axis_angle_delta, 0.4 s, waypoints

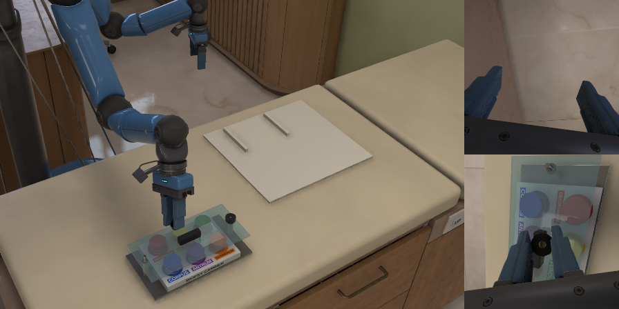R 233 -807 903, -10 -42 -90, -51 80 -32, 26. L 529 67 816, 0 0 -100, 0 100 0, 94. Base. Camera 30 -1774 1925, 26 73 -63, 95 -30 4

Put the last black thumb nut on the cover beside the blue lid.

right position: -6.6 -3.7 0.5; rotation: 0.07 0.56 0.82 32.8; gripper: 2.1
left position: 0.0 0.0 0.0
base: 0.0 0.0 0.0
